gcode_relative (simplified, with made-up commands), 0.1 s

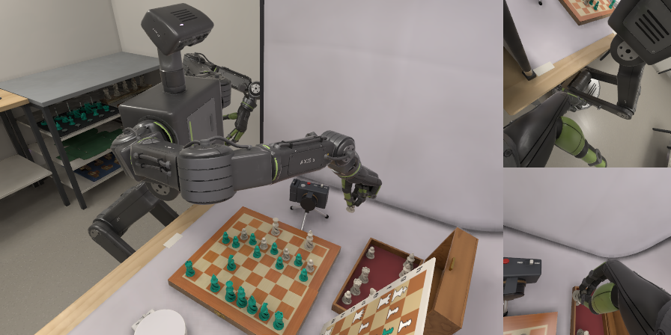R 545 -44 926, 1 0 -100, 64 76 1, 2, tips 15 38 125, 24 56 126, 6 54 126, -10 42 58, -22 41 53. L -15 347 856, -85 -20 -48, -49 63 60, 96, tips 15 12 123, 21 -106 124, 4 -106 125, -13 -107 122, -28 -104 102. Base. Camera 527 -740 1453, -30 78 -55, 94 35 -1

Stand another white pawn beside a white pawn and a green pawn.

T1 G91 G1 X-15.1 Y-4.4 Z5.1 A0.0 B0.1 C4.0 S0.0
